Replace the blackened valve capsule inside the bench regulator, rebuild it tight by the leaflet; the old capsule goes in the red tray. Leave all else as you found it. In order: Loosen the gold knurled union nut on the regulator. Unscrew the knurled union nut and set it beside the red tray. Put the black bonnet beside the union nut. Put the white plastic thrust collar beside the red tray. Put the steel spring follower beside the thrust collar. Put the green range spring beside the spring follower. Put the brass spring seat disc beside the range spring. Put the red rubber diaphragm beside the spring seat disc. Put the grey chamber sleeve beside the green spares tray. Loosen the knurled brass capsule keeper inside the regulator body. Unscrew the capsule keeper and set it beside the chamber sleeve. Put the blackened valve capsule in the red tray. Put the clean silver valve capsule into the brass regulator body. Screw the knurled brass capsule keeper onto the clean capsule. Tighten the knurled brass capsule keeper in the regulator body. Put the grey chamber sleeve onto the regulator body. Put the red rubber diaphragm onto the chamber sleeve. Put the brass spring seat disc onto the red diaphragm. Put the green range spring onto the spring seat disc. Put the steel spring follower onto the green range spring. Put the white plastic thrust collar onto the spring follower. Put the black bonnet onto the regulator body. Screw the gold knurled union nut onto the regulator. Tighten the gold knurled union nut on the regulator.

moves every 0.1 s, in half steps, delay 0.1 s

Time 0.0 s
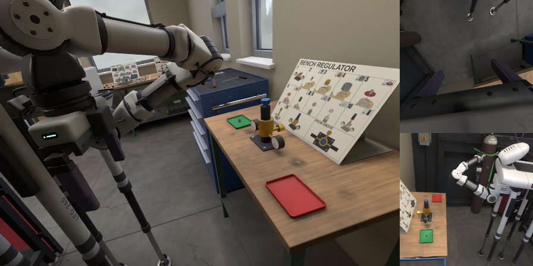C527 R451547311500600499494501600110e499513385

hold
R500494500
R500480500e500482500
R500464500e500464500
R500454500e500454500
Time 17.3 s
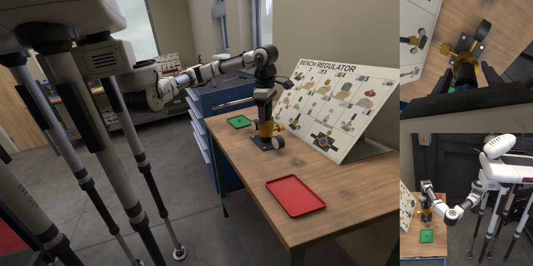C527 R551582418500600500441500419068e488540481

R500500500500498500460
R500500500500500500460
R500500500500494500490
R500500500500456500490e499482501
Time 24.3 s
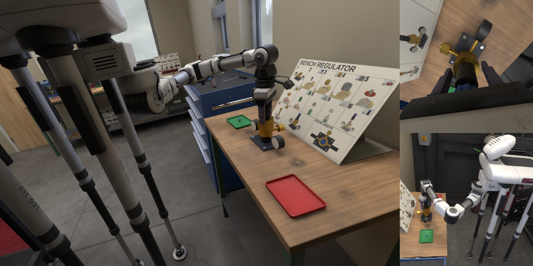C527 R551582418500600500443500418068e487535482

R500500500500498500460
R500500500500500500460
hold
R500500500500500500460
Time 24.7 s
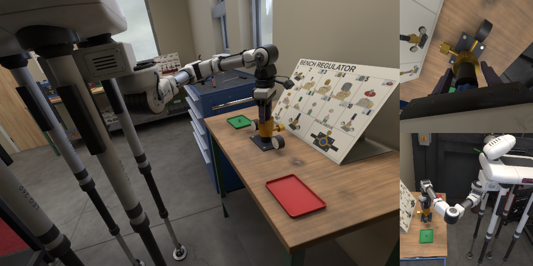C527 R551582418500600500443500418058e487535482

R500500500500500500490
R500500500500476500490
R500500500500434500490
R500500500500404500500e501494499
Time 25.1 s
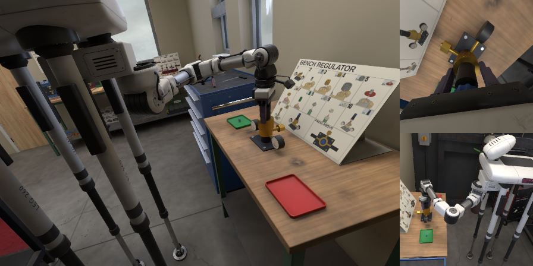C527 R551582418500600500455500411058e487535482

R500500500500396500500
R500500500500396500500e496488502
R501500501500394500500
R501500501501394501500e501488499
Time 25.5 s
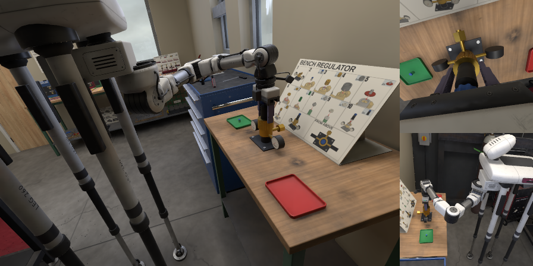C527 R551582418500600499521500402058e487534482

R501500501503394500500
R501500501503394500500e501484499
R501500501503396500500
R501500501501396501500e497480500
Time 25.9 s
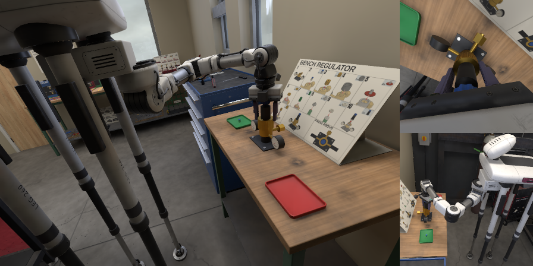C527 R551582418500600499590499455058e486532482

R501500501501394501500
R501500501501394501500
R501500501501396501500e503484497
R500500500501396501500
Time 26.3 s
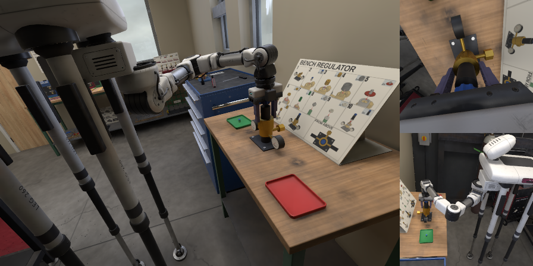C527 R551582418501600499597500523058e486529482

R500500500501394501500e500478497
R500500500501394501500
R500500500500394500500e501482496
R500500500500396500500
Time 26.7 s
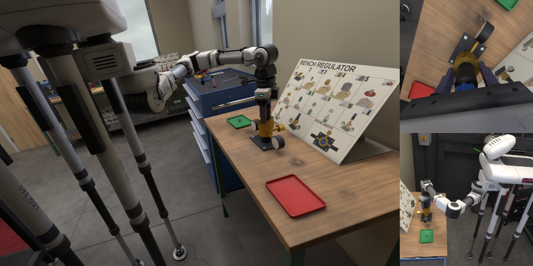C527 R551582418500600500543500590058e486525481

R500500500500396500500e497478497
R500500500500394500500
R500500500500394500500e498478496
R500500500500396500500
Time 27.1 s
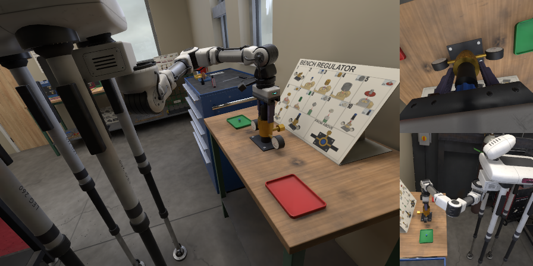C527 R551582418500600500466500594058e485521481

R500500500501396501500e498476496
R500500500501394501500
R500500500501394501500e497470495
R500500500501418501500
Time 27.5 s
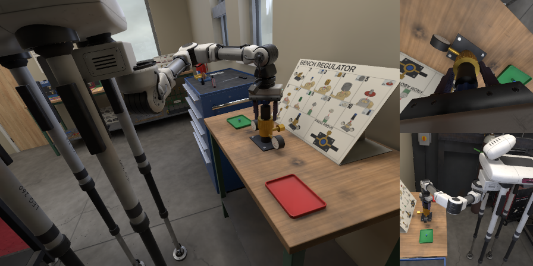C527 R551581418500600500409500541058e485516480

R500500500501460501500
hold
hold
R500500500501500501510
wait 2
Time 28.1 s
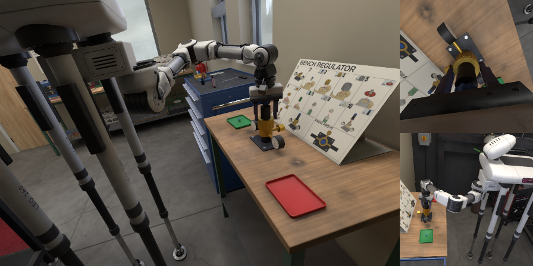C527 R551581418500600500401500515058e484513479

hold
hold
hold
R500500500500508500500
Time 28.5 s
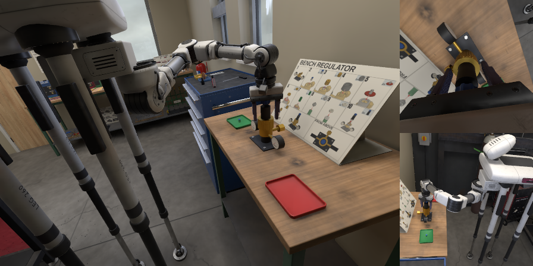C527 R551581418500600500401500515068e485513479

R500500500500544500500
R500500500500584500500
R500500500500602500500e500522506
R500500500500604500500
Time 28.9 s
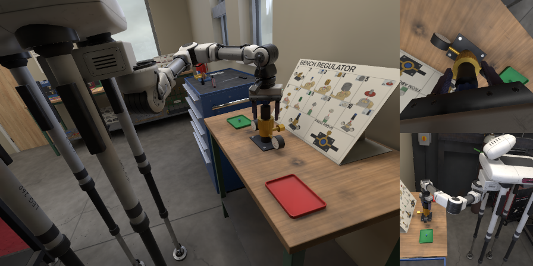C527 R551581418500600500416500555068e485516480

R500500500499606501500e502520504
R500500500499606501500
R500500500500604500500e503520503
R500502500500604500500
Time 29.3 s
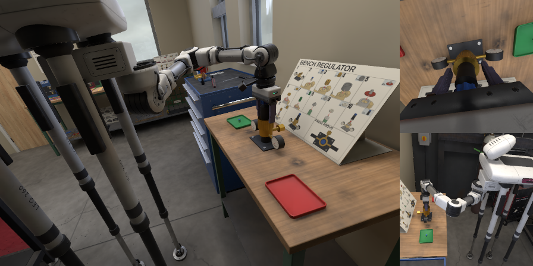C527 R551581418500600500480500598068e485521481

R500502500500606500500e504518501
R500500500500606500500
R500500500500604500500e501514501
R500502500500604500500
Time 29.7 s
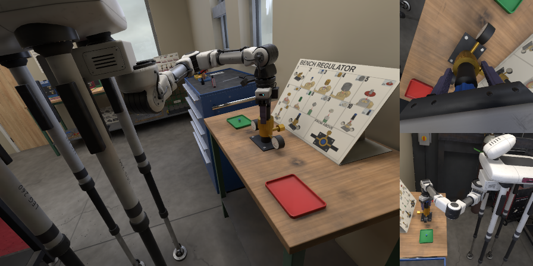C527 R551581418500600500556500583068e486525482

R500500500500606500500e503514500
R500500500499606501500
R500500500500604500500e503514500
R500500500500604500500
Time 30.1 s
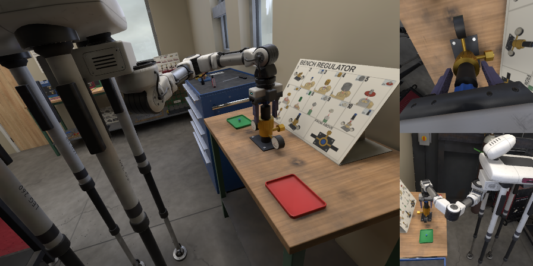C527 R551582418500600500598500518068e486529482

R500500500500606500500e499508501
R500500500499606501500
R500500500499604501500e503512500
R500500500499604499500
